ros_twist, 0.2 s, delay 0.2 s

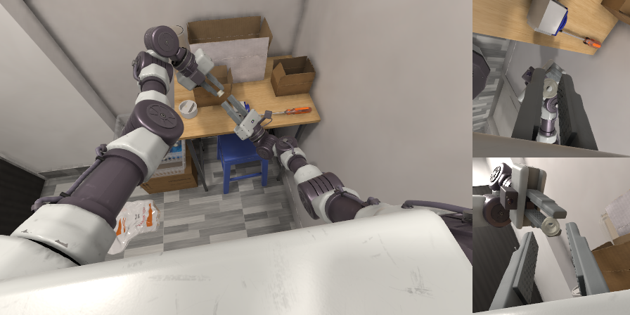R 624 -57 902, 57 58 58, 80 -56 -22, 35. L 651 -41 913, -4 -61 -79, 19 -78 60, 17. Camera 121 -11 1409, 48 -8 -87, -16 -99 0

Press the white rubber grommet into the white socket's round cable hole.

right_twist: {linear: {x: 0.023, y: 0.024, z: 0.023}, angular: {x: 0.00, y: 0.00, z: 0.00}}
right_gripper: {position: 0.031}
left_twist: {linear: {x: 0.000, y: 0.000, z: 0.000}, angular: {x: 0.00, y: 0.00, z: 0.00}}
left_gripper: {position: 0.000}
